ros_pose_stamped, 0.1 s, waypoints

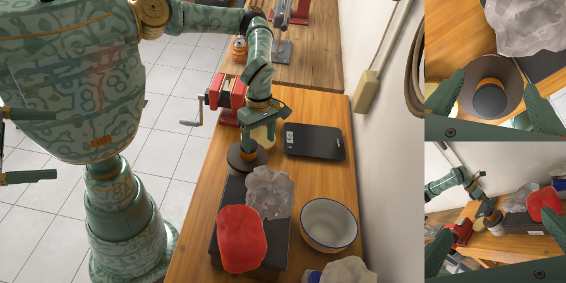R 384 -114 452, 23 94 -26, 91 -30 -28, 110. L 400 378 207, 18 1 -98, -1 -100 -1, 73. Camera 881 -85 878, -59 37 -72, 53 85 1
right_pose: {position: {x: 0.3837, y: -0.1137, z: 0.4519}, orientation: {x: -0.689, y: -0.393, z: -0.419, w: 0.442}}
right_gripper: {position: 0.1100}
left_pose: {position: {x: 0.4001, y: 0.3784, z: 0.2069}, orientation: {x: -0.996, y: 0.007, z: -0.091, w: 0.004}}
left_gripper: {position: 0.0734}

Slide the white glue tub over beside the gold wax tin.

right_pose: {position: {x: 0.3840, y: -0.1140, z: 0.4524}, orientation: {x: -0.689, y: -0.393, z: -0.419, w: 0.442}}
left_pose: {position: {x: 0.4001, y: 0.3771, z: 0.1645}, orientation: {x: -0.996, y: 0.007, z: -0.091, w: 0.004}}
